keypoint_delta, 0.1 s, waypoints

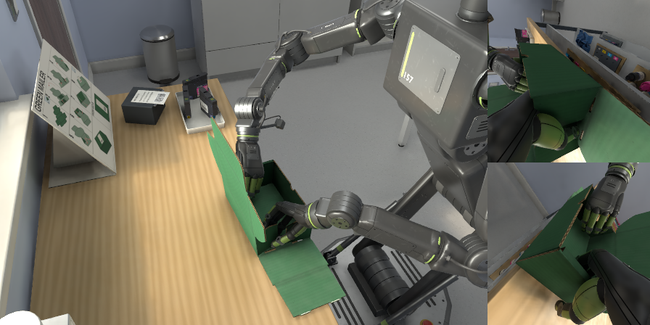R -9 820 813, -34 94 -8, 34 4 -94, 40, tips 15 19 124, 21 73 125, 4 75 125, -12 76 121, -28 77 109. L 64 820 637, -64 73 -26, 25 -12 -96, 0, tips 17 -37 125, 21 -52 126, 4 -49 123, -12 -46 120, -27 -48 109. Base. Camera 1641, -1 66 75, 100 1 0

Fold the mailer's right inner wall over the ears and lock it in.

R500506500498500507501502498t500500500i501503501m500499500r500499500l500500500 L503513500502500494500502503t500499500i500500499m500500500r500500500l499499500 B500500500
